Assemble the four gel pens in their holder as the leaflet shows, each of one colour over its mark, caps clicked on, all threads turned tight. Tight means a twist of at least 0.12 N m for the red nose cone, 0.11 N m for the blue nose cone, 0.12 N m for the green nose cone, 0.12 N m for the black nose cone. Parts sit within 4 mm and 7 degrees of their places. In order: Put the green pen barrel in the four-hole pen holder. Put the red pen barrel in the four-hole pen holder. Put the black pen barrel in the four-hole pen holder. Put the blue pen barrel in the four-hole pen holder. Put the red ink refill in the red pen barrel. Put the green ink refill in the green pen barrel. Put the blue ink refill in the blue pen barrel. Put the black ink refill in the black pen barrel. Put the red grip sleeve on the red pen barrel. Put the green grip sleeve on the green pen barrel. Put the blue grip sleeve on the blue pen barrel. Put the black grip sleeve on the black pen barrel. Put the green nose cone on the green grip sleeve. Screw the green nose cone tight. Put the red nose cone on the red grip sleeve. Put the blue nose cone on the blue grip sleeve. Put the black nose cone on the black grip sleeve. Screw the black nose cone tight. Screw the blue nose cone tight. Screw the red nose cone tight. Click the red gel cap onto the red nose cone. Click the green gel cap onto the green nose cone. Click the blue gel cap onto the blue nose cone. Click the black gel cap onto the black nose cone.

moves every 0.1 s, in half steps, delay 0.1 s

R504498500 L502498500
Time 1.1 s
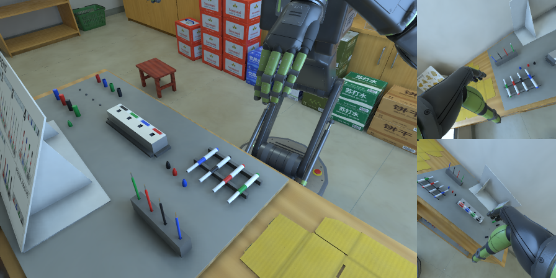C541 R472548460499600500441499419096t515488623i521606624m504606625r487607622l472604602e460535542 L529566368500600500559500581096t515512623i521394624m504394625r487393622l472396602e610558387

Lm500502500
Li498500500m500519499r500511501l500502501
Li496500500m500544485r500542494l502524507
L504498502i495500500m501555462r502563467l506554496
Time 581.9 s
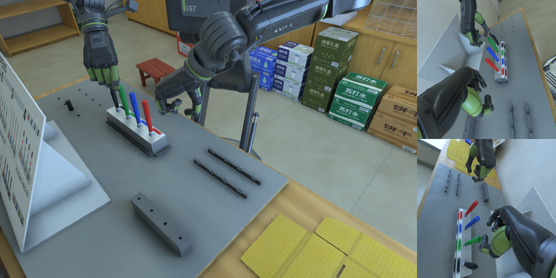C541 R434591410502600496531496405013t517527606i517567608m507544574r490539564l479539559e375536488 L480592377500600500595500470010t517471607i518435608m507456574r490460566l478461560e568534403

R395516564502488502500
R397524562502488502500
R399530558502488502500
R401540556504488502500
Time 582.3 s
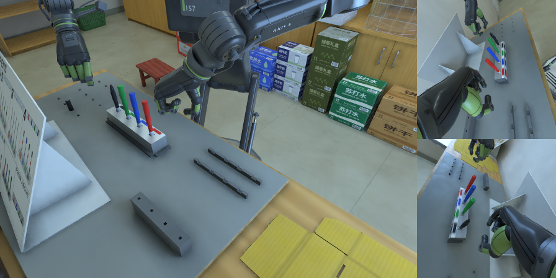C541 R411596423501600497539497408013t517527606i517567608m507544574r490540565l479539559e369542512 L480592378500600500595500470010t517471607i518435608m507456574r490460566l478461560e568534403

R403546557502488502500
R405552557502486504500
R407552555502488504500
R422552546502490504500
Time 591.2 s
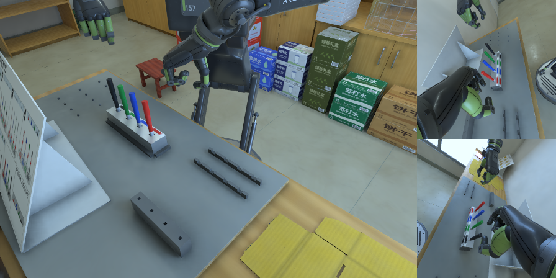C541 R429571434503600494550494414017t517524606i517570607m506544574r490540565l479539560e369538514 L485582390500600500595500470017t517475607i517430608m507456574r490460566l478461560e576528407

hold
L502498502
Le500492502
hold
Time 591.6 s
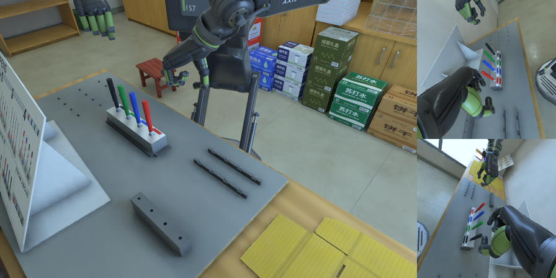C541 R430569434503600495551494414017t517524606i517570607m506544574r490540566l479539560e369538514 L484582390500600500595500470017t517475607i517430608m507456574r490460566l478461560e576529407

hold
hold
hold
hold
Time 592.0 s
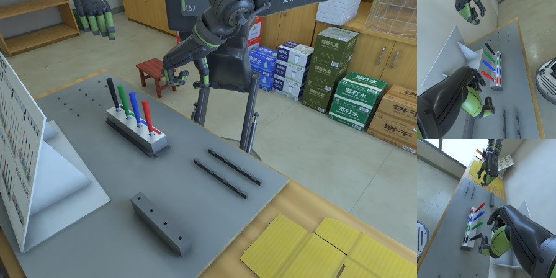C541 R430569434503600495551494414017t517524606i517570607m506544574r490540566l479539560e369538514 L484582390500600500595500470017t517475607i517430608m507456574r490460566l478461560e576527407

hold
hold
hold
hold
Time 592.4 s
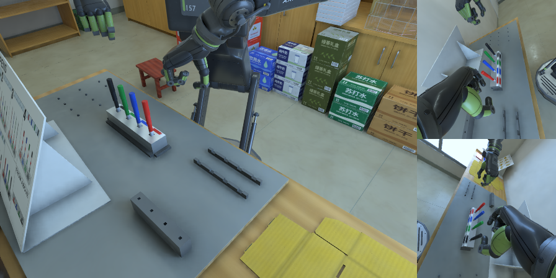C541 R430569434503600495551494414017t517524606i517570607m506544574r490540566l479539560e369538514 L484582390500600500595500470017t517475607i517430608m507456574r490460566l478461560e576527407

done
